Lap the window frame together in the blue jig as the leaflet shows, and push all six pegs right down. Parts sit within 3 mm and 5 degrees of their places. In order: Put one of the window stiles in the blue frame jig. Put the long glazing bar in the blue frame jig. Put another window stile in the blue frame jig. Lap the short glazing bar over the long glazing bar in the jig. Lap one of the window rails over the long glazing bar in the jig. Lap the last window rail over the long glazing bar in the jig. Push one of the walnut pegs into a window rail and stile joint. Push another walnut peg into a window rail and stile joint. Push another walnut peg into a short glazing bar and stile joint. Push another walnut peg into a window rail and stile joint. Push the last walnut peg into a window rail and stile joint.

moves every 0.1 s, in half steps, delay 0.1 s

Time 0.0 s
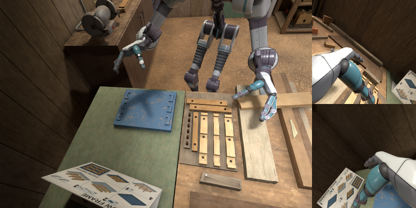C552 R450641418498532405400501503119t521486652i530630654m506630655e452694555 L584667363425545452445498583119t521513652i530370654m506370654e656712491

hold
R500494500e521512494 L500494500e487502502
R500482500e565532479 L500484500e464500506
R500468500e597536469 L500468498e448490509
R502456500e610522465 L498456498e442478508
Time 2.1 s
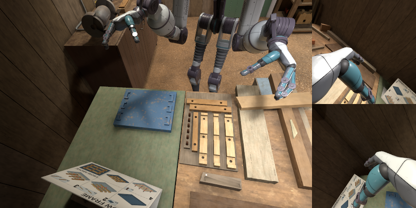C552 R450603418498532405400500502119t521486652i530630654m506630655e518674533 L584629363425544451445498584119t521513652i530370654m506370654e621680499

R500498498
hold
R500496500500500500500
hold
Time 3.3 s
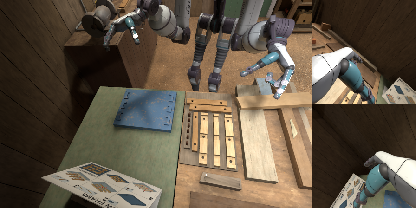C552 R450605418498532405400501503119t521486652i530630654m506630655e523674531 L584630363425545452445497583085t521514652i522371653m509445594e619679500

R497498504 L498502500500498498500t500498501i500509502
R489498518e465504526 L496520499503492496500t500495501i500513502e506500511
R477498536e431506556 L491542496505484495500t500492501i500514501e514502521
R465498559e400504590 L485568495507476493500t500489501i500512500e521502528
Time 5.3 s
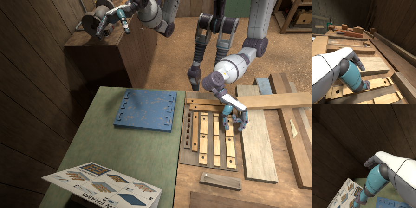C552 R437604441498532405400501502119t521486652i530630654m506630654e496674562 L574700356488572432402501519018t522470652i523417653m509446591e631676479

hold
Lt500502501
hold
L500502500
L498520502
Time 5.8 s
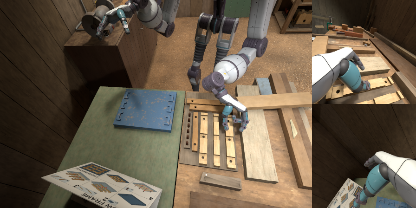C552 R437605441498532405400501502119t521486652i530630654m506630655e496674562 L574701356488573433402501519028t521476653i522409654m509445593e631676479

L497540504502500502500
L497562506e502502511
L497568506502502502500e515498497
L497564506e515498495
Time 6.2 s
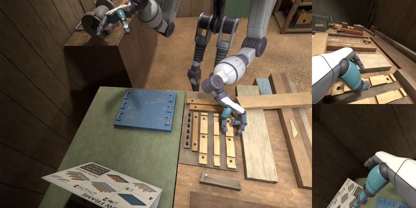C552 R437604441498532405400501502119t521486652i530630654m506630654e496674563 L574708356487573433402500519028t521475654i522409654m509445593e631676480

L500546502t500496499i500501500e507500497
L500526502t500493500i500504501
Lt500490500i500508501
L500502500t500501500i501510500
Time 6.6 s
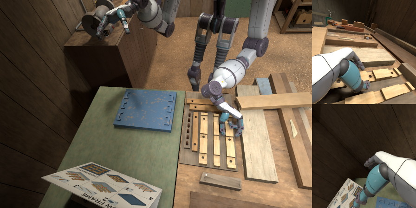C552 R438604441498532405400501502119t521486652i530630654m506630654e496674562 L574718357486573433402499519025t521473653i522410655m509445593e632676479

Li501507500
R500500500 Lt500495499i501506499m500500499
Lt501484497i501508497m500500496
Lt502478495i502513496
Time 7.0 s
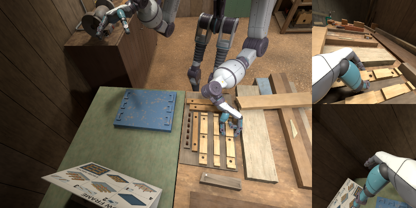C552 R438604441498532405400501502119t521486652i530630654m506630654e496674562 L574718357486574434402499519021t521473653i523417655m509445593e632676479

Li502515496m500500496
L500496500t502483496m500500496
L500480502491500502500i502517496m500500496
L499456504483500505500m500500496
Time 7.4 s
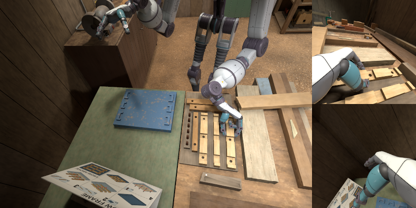C552 R437604441498532405400501502119t521486652i530630654m506630654e496674562 L574718357486574434402499519017t521468653i523415655m509445588e632676479

L497424508485502503500e521500508
L487406516492506501500m500500496e520498502
L461426538498518502500e522498512
L436462563502530502500m500500496e528502527
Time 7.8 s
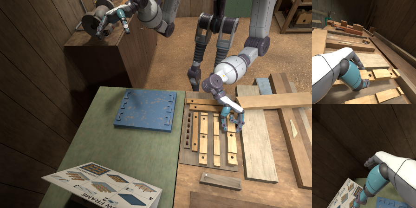C552 R437604441498532405400501502119t521486652i530630654m506630654e496674562 L572705358483567428402499521017t521468653i523416655m509445583e636676481

L423488577502538500500e531502532
L421494579502538500500m500499498e531502528
L419496579504540503500e528500523
L417498578504540503500e527498519
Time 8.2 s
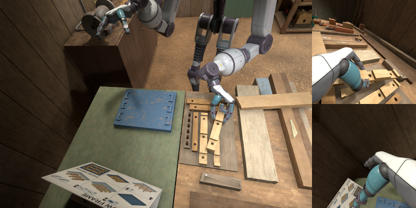C552 R437604441498532405400501502119t521486652i530630654m506630654e496674562 L557699373467568435410498543018t521468653i523416655m509445579e641676486

L413500574504540503500e524496511
L410498569504542503500e518496501
L408498558504542503500e512496490
L406500550504544503500e506496477
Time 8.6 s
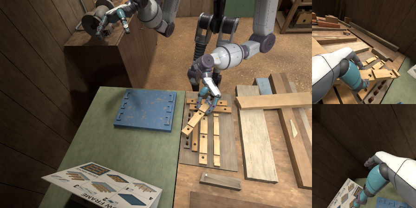C552 R437604441498532405400501502119t521486652i530630654m506630654e496673562 L539699389450569448425495566018t521468653i523416655m509444579e645676489

L402496535504544503500e497494463
L400498526504544503500e490492453
L396496512504542503500e483490440
L396498501504542503500e474486430
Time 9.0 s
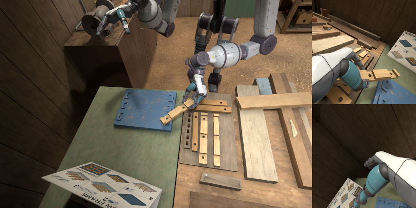C552 R437604441498532405400501503119t521486652i530630654m506630654e496674562 L519699398436569466447493585018t521468653i523416655m509444579e644675483

L394498491504544503500e468482421
L390496480506544503500e461478412
L390496470506544503500e453470404
L388498465506544503500e445464399
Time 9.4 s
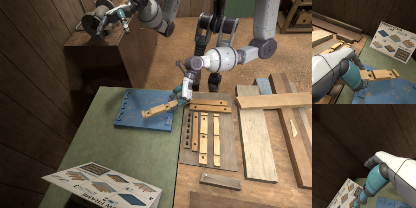C552 R437604441498532405400500503119t521486652i530630654m506630654e496674562 L497698398429569488474490596018t521468653i523416655m509444579e636672468

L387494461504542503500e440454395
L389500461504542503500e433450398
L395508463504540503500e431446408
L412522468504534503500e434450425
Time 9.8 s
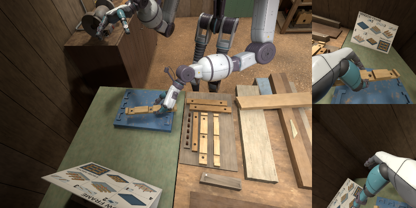C552 R437604441498532405400501503119t521486652i530630654m506630654e496674562 L474698393427568511503487599018t521468653i523416655m509444579e623664448

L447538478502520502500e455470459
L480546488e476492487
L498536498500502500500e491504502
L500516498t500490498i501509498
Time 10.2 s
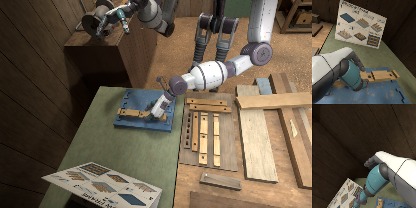C552 R437605440498533405400501503119t521486652i530630654m506630655e496673563 L461705389430567524519486597005t522460651i524425653m509444579e614657439

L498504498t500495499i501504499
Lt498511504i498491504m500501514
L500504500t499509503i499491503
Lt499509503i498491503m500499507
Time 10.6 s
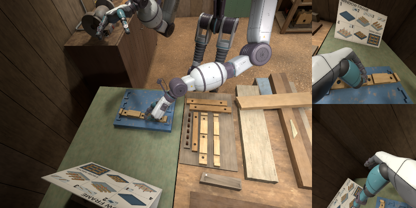C552 R437604441498532405400501502119t521486652i530630654m506630654e496674562 L461708389430567524519486597000t522453650i525431652m509445582e613658439

Lm500500503
L502498502496502499500t500505501i499495501
L501494504492504501500t500508500i499492500m500500502
L501492508488506500500t500510500i499490500m500500501
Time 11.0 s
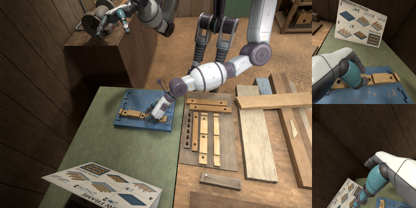C552 R437604441498532405400501502119t521486652i530630654m506630654e496674562 L461707389430567523519486597008t521462653i523422655m509446592e613658439

L502490509488508500500t500511500i499489499
L502490509488508500500t500508500
L503492507488506500500i499496500
L501494506
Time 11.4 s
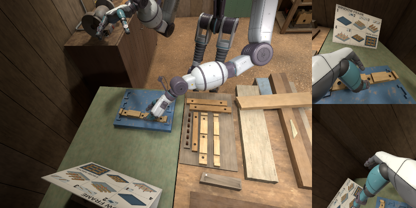C552 R437604441498532405400501502119t521486652i530630654m506630654e496674562 L462706390431569521524495597026t521474653i522410654m509446593e615658439

L500494502496502499500
hold
hold
L500500500
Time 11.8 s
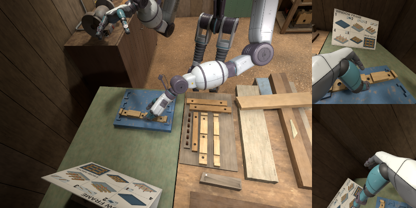C552 R437604441498532405400501502119t521486652i530630654m506630654e496674562 L462705391432570519526499597028t521476653i522408655m509446593e616658439

hold
hold
hold
L500516498
L500530498502500502500
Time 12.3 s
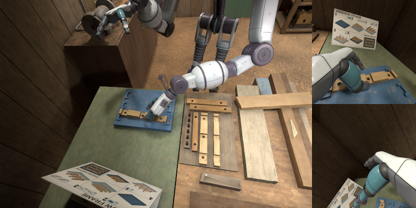C552 R437604441498532405400501502119t521486652i530630654m506630654e496674562 L462705391432570520526498597028t521476653i522408655m509446593e616658439

L500538500
L498530500t500497500i500502500
L498518500t500494500i501506500
L500510500t500491500i501509500
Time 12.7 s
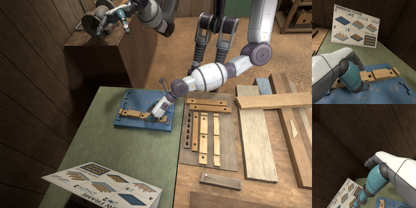C552 R437604441498532405400501502119t521486652i530630654m506630655e496674562 L462711391431569520526498597028t521475653i522409655m509446593e615659441

L502504500t500489500i501511500
Lt500501500i500501500
Lt501496498i501506498m500500498
Lt501489497i502512496m500501496
